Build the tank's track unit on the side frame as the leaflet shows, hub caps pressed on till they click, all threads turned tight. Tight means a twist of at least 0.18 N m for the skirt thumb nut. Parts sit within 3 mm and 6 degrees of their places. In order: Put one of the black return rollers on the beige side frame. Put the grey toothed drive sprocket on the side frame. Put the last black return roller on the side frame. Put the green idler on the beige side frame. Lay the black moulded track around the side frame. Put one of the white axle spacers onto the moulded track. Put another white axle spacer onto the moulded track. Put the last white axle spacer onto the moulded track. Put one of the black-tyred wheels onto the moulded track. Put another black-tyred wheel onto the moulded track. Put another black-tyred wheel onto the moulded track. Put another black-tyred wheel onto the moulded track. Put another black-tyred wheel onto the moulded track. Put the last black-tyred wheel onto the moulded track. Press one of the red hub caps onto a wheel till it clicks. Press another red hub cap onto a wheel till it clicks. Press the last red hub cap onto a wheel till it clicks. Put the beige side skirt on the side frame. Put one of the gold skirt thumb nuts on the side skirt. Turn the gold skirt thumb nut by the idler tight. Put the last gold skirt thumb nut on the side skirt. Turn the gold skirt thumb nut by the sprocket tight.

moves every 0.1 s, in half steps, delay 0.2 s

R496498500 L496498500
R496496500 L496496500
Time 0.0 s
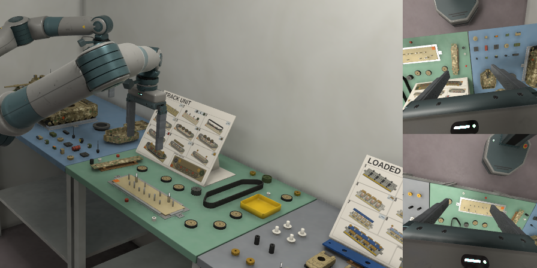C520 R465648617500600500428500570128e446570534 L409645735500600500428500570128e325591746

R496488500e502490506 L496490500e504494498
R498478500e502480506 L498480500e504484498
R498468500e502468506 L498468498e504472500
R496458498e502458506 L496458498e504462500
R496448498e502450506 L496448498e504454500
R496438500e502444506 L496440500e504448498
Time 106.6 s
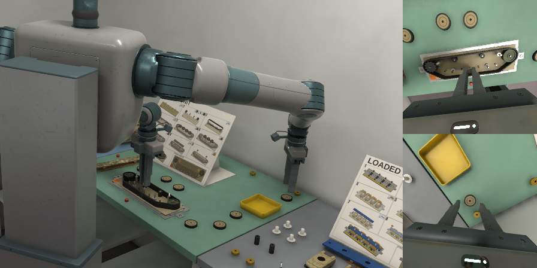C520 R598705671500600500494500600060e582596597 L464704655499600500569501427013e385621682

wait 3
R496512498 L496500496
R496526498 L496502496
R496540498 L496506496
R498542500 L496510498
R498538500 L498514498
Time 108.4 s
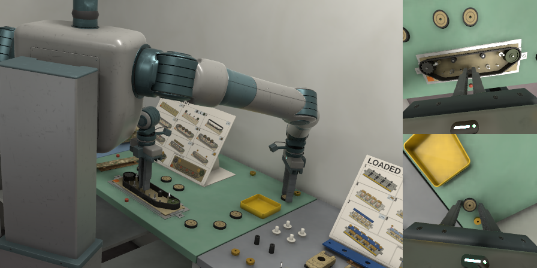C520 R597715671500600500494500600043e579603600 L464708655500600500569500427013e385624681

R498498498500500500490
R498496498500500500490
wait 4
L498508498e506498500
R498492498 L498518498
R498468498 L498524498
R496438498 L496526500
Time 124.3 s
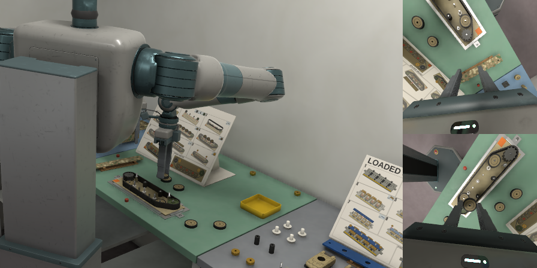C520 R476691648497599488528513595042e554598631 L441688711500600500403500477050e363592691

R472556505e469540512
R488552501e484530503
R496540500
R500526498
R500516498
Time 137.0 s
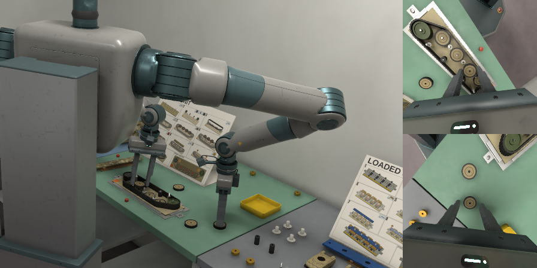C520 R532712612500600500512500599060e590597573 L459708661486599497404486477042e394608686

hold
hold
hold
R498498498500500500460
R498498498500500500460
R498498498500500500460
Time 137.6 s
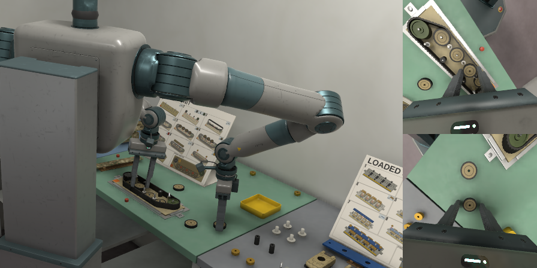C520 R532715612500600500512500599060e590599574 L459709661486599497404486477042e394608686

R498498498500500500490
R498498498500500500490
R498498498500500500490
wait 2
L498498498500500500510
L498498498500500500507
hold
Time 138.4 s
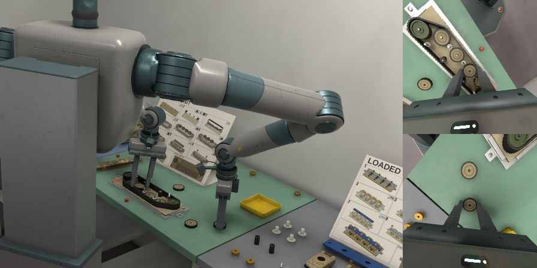C520 R532715612500600500512500599043e590599574 L459709660486599497404486477053e394608686

hold
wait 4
R496470500 L498472500
R496442500e508468492 L496446504
R496420500e511456485 L495426518500500498500
R494412500500498498500e511452487 L490424535502500496500
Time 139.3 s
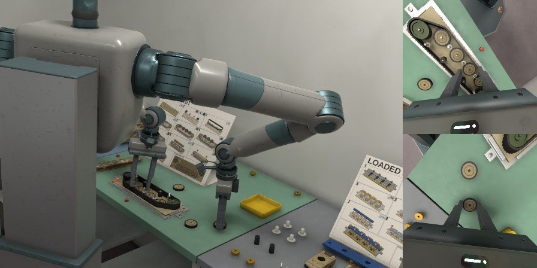C520 R532713612499600500512500599043e590597573 L459707661486599497404486477049e393606687

R482414507500494498500 L485436563502500492500
R465420518500488500500 L481448591502500490500
R440440535500478500500 L476462611502500490500
R414460548498470500500 L476468621501500488500
R395478557498464500500e453506643 L476472621503500488500
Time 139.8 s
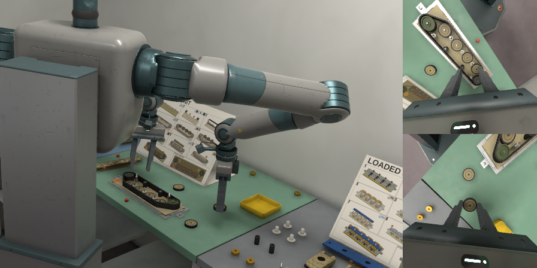C520 R528696614500600501508499600043e591589575 L456694672490600498403490477049e383597691

R385490562500462500500e440510653 L476474615503500488500
R383496562500460500500 L479478595503500490500
R383496562502460500500 L484480575504500492500
R383496562500460500500 L490486545
R383498562500460500500e404510629
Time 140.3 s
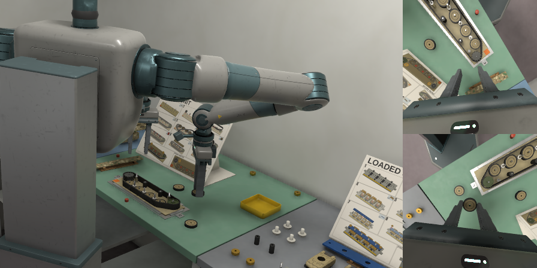C520 R507693626500600500481500598043e579591605 L452689696498600499403498477049e372593692

R383498562500460502500e400504619 L496496506
R387500560502460502500e399500607
R401508553502466502500
R420522542502472500500
R447538525
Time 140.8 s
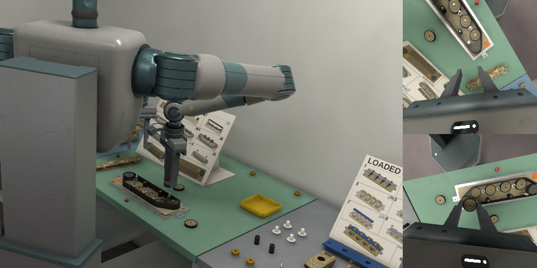C520 R483693639500600500454500589043e558593629 L451688700500600500403500477049e371592692

R473546513500490500500
R490544504
R496536500
R498526498502500502500
R498518498
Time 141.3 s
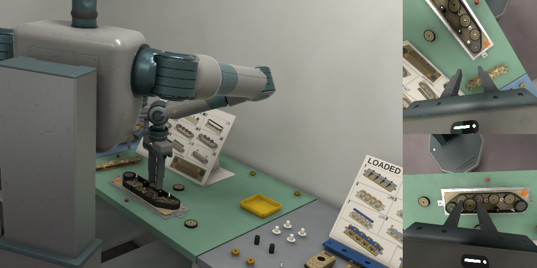C520 R474701644500600499445501583043e550599634 L451688700500600500403500477049e371592692

R500510498
hold
hold
hold
hold
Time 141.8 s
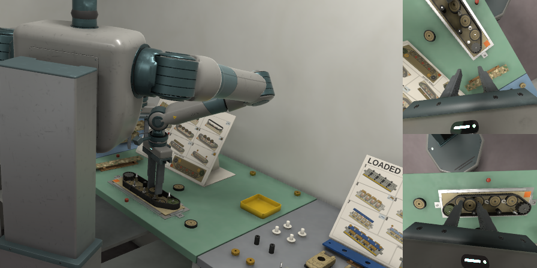C520 R474704644499600500445500583043e550601633 L451688700500600500403500477049e371592692

hold
L500498496
R502498496 L502498496
hold
hold
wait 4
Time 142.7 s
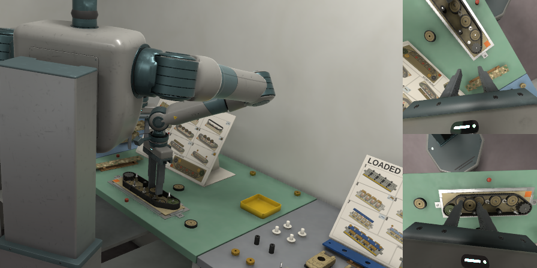C520 R474704644499600500445500584043e551601633 L451688700500600500403500477049e371592692

hold
R498500500
R498502502
R500506502
R500510500
R500514498
R500516498
hold
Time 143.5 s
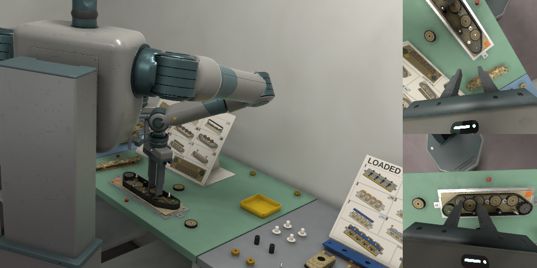C520 R474706644500600500445500584043e550602633 L451688700500600500403500477049e371592692

hold
hold
hold
R498508498
R498516498
R498516498
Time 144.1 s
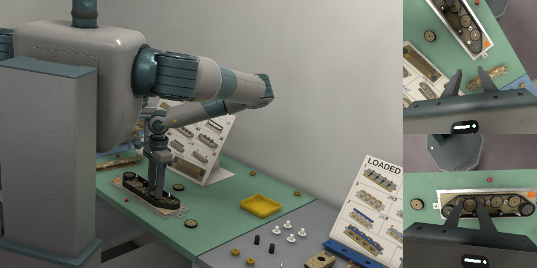C520 R474707644499600500445500584043e550603633 L451688700500600500403500477049e371592692

R500510500500500498510
R500504500500500500507
hold
R500500496500500500500
R500494496
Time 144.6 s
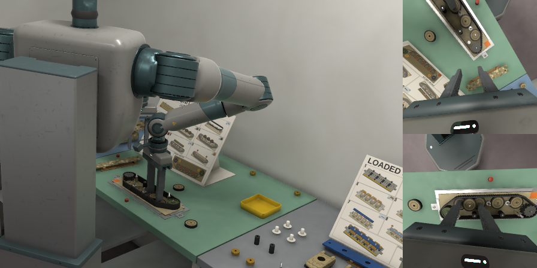C520 R474710644500600500445500583050e550605632 L451688700500600500403500477049e371592692

R500470496
R504442498e510456505
R518422493
R539418486 L504500496500502500510
R571432474 L525504483500512500500
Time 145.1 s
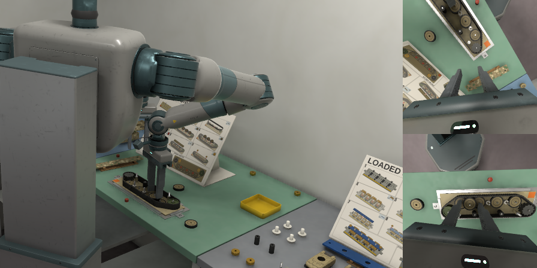C520 R475704644500600500445500584050e551600633 L451688700500600500403500477049e371592692

R600448465 L552508467500524500500
R622466458e599452407 L584512452500538500500
R632476453e603450393 L601516441500546500500
R636480453 L613518434500552500500
R634480453 L613520432500554500500
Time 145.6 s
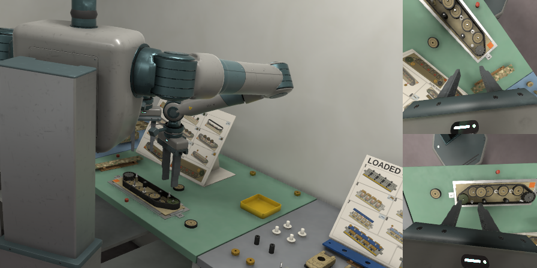C520 R493693639500600500445500583050e570588618 L460689695500600500400500491059e383594691

R630480455 L615518432500554500500
R622484456e571484358 L611518432502552498500e618514466
R606486463e556492373 L601522439502548498500e608518463
R585488468 L584528448500540498500
R551492481 L558538465500528498500
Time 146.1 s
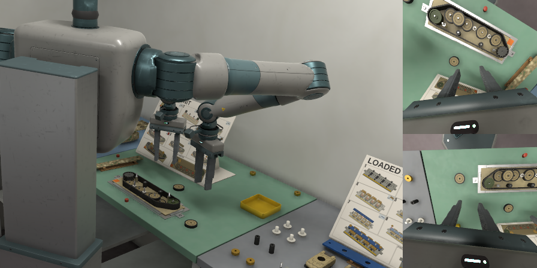C520 R520689630499600500445499583050e587583589 L485694681499600500404499529059e407598685

R524494491 L531546480500516498500
L512542491
L502534496
L500520498
R498498498 L500512498
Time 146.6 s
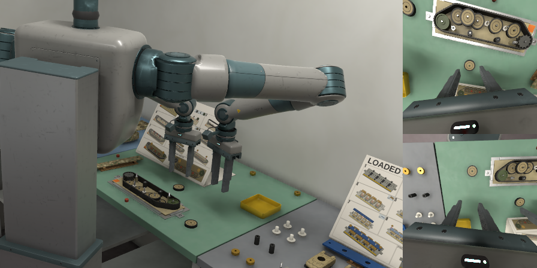C520 R529688627500600500445500583050e590582582 L495702676499600500410500544059e416604680

hold
hold
hold
hold
hold
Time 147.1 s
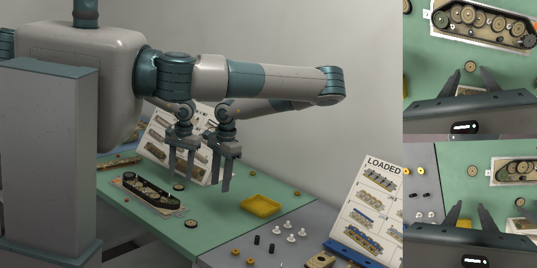C520 R529688627500600500445500584050e590582582 L495705676500600500410500545059e416605680

hold
L496498498
R496498500
hold
hold
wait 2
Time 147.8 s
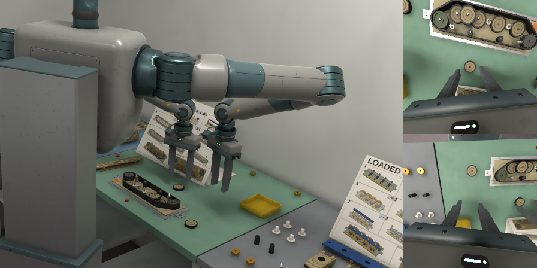C520 R529688627500600500445500584050e590582582 L495705676500600500410500544059e416605680

L496512500
L496528500
L496540500
L496542500
L496538498
L498534498
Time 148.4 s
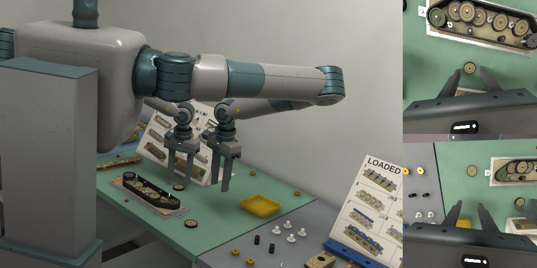C520 R529688627500600500445500584050e590582582 L494710676500600500410500544059e416609679

L498520498
hold
L498502498
L498500498500500500460
L498498498500500500460
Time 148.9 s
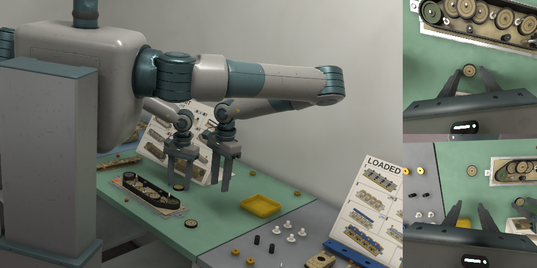C520 R529688627500600500445500584050e590582582 L494715676500600500410500544059e417612677

L498498498500500500460
L498496498500502500490
L498498498500502500490
L498498498500500500490
hold
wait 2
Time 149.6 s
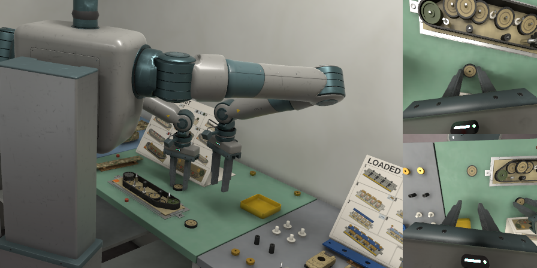C520 R529688627500600500445500584050e590582582 L494715676499600500411500545043e417612677

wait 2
L498470500
L498444500
L496420498
L492414494500502500500
L475416485500504500500
L457426472500506500500
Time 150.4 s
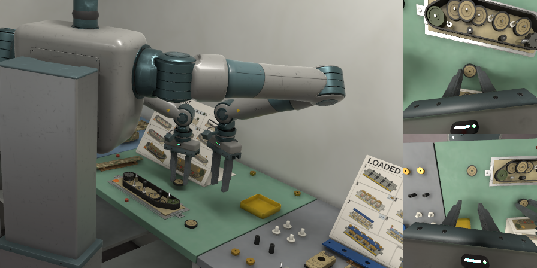C520 R529688627500600500445500584050e590582582 L494707676500600500411500545043e415605680

L432448453500510500500
L409472440500514500500
L394488431498516502500
L392496427498518502500
L398502431498516502500
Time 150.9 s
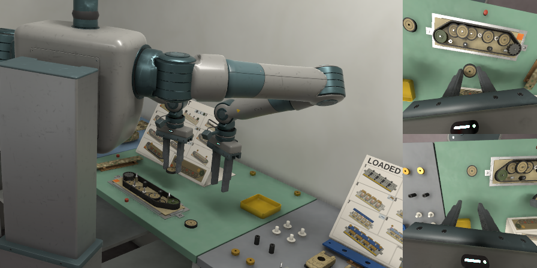C520 R529688627500600500445500584050e590582582 L483695668501600501414500550043e403597687

L411510438498514502500
L436524457498510500500
L461538474
L479540487
L490536493
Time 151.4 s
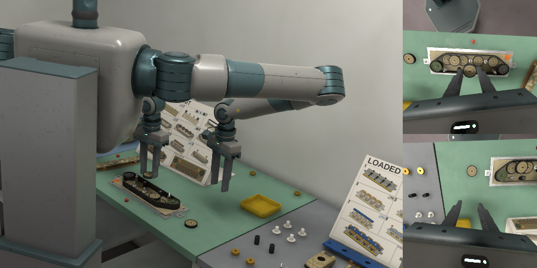C520 R529688627500600500445500584050e590582582 L465697656500600500419500559043e393599689

L496526496
L498518498
hold
hold
hold
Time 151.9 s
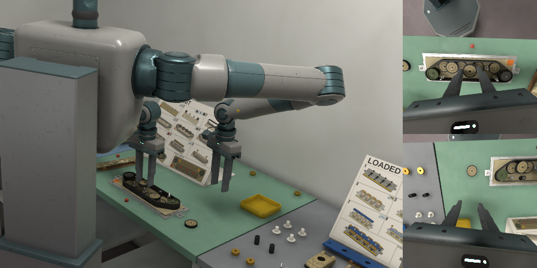C520 R529688627500600500445500584050e590582582 L464704655500600500420500559043e393603688

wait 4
L498500498
L500502498
L500506498
L498508498
L498512498
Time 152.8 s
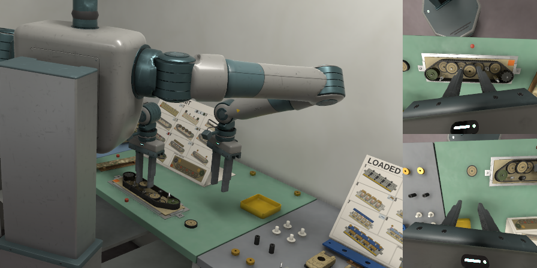C520 R529688627500600500445500584050e590582582 L464705655500600500420500559043e393604688

L498514500
L498512500
hold
hold
hold
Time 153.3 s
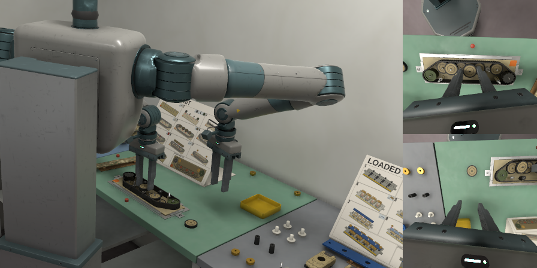C520 R529688627500600500445500584050e590582582 L464707655500600500420500559043e393605687

hold
L498508498
L498514498
L498516498
L498510498500500500510
L498504498500500500507
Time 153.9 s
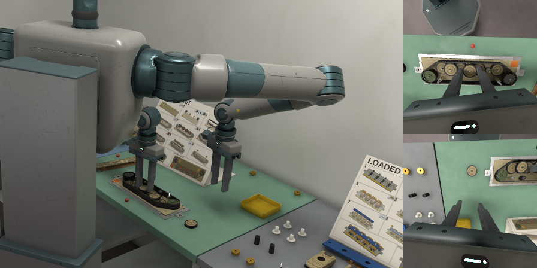C520 R529688627500600500445500584050e590582582 L464709655500600500420500559043e393607687

L498496498
L498472498
L498442500
L498414500
L496404498
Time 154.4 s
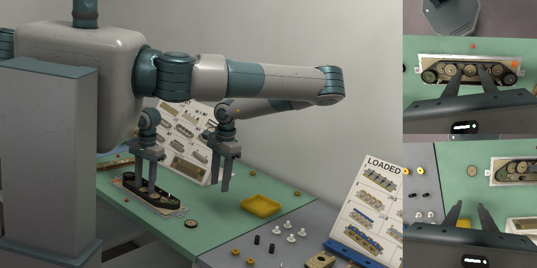C520 R529688627500600500445500584050e590582582 L464706655500600500420500559050e393605687

L498406498e499434514
L496420498
L498446498
L498472498
hold
